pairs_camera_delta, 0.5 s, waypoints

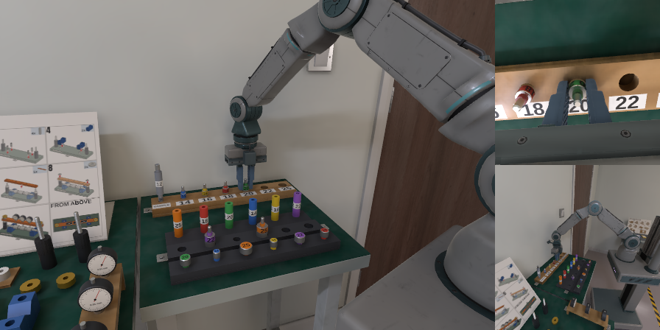R -6 58 863, -1 94 35, 95 -10 30, 19. Base. Camera 392, 1 -94 -35

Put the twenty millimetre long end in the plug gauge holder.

position x=+0 y=+1 z=+0 rotation rx=+0.0 ry=-0.1 rz=-0.1 grip=+21 | base forward=+0 left=+0 turn_left=+0.0
